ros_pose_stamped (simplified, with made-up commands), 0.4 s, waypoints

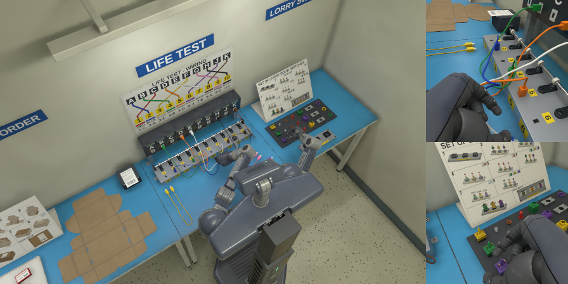R 396 -511 175, 50 41 -76, 64 -77 0, 12, tips 15 28 124, 15 66 125, 7 43 74, -10 40 66, -21 39 60. L 544 -105 101, 64 0 -77, -1 -100 0, 12, tips 15 -28 124, 15 -66 125, 7 -43 74, -10 -40 66, -21 -40 59. Base. Camera -351 401 1855, 48 -25 -84, -53 -85 -5
right_pose: {position: {x: 0.3957, y: -0.5114, z: 0.1750}, orientation: {x: -0.884, y: -0.317, z: -0.322, w: 0.116}}
right_gripper: {position: 0.0116}
right_thumb: {thumb_x: 0.0147, thumb_y: 0.0281, thumb_z: 0.1240}
right_index: {index_x: 0.0150, index_y: 0.0664, index_z: 0.1255}
right_middle: {middle_x: 0.0065, middle_y: 0.0432, middle_z: 0.0736}
right_ring: {ring_x: -0.0098, ring_y: 0.0404, ring_z: 0.0661}
right_little: {little_x: -0.0211, little_y: 0.0389, little_z: 0.0597}
left_pose: {position: {x: 0.5444, y: -0.1048, z: 0.1012}, orientation: {x: -0.940, y: 0.004, z: -0.342, w: 0.000}}
left_gripper: {position: 0.0120}
left_thumb: {thumb_x: 0.0146, thumb_y: -0.0277, thumb_z: 0.1243}
left_index: {index_x: 0.0150, index_y: -0.0660, index_z: 0.1253}
left_middle: {middle_x: 0.0067, middle_y: -0.0433, middle_z: 0.0742}
left_ring: {ring_x: -0.0098, ring_y: -0.0401, ring_z: 0.0659}
left_little: {little_x: -0.0213, little_y: -0.0395, little_z: 0.0592}
base: {forward: 0.0000, left: 0.0000, turn_left: 0.000}

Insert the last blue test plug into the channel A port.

right_pose: {position: {x: 0.3952, y: -0.5113, z: 0.1752}, orientation: {x: -0.884, y: -0.317, z: -0.322, w: 0.116}}
right_gripper: {position: 0.0110}
right_thumb: {thumb_x: 0.0140, thumb_y: 0.0287, thumb_z: 0.1236}
right_index: {index_x: 0.0149, index_y: 0.0660, index_z: 0.1255}
right_middle: {middle_x: 0.0065, middle_y: 0.0433, middle_z: 0.0738}
right_ring: {ring_x: -0.0099, ring_y: 0.0404, ring_z: 0.0661}
right_little: {little_x: -0.0208, little_y: 0.0389, little_z: 0.0597}
left_pose: {position: {x: 0.5583, y: -0.1033, z: 0.0954}, orientation: {x: -0.938, y: 0.058, z: -0.341, w: -0.020}}
left_gripper: {position: 0.0123}
left_index: {index_x: 0.0152, index_y: -0.0664, index_z: 0.1254}
left_middle: {middle_x: 0.0066, middle_y: -0.0433, middle_z: 0.0740}
left_ring: {ring_x: -0.0099, ring_y: -0.0402, ring_z: 0.0651}
left_little: {little_x: -0.0211, little_y: -0.0395, little_z: 0.0593}
